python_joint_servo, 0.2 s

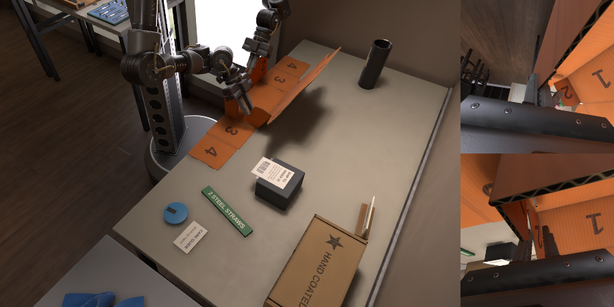R joints -4 39 -59 114 54 -68 36, 361 -320 84, 51 -22 -83, 38 92 0, 20. L joints 27 3 -55 79 -69 -29 13, 327 -115 103, -23 -62 -75, 92 -38 4, 3. Torso joints 930. Base. Camera 463 -1210 884, -12 64 -76, 98 20 1
right.servo_j([-0.064, 0.686, -1.022, 1.995, 0.947, -1.182, 0.621])
right.gripper.move(0.020)
left.servo_j([0.470, 0.054, -0.963, 1.380, -1.197, -0.505, 0.233])
left.gripper.move(0.003)
torso.move(0.930)
base.move(0.000, 0.000, 0.000)

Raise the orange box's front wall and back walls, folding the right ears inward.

right.servo_j([-0.052, 0.707, -0.948, 2.018, 0.816, -1.226, 0.688])
left.servo_j([0.473, 0.050, -0.965, 1.373, -1.201, -0.505, 0.235])
left.gripper.move(0.000)
